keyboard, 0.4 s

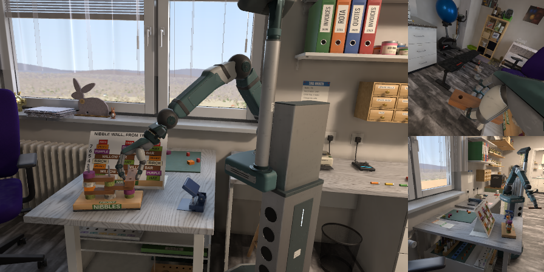R -236 346 827, 1 93 -38, -100 0 -3, 25, tips 16 25 124, 24 64 126, 6 67 125. Base. Camera 1341, 1 23 97, 100 -4 0

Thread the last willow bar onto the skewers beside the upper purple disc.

> f6 s5 x15 thumb -2 -6 1 index 0 3 1 middle 1 2 1
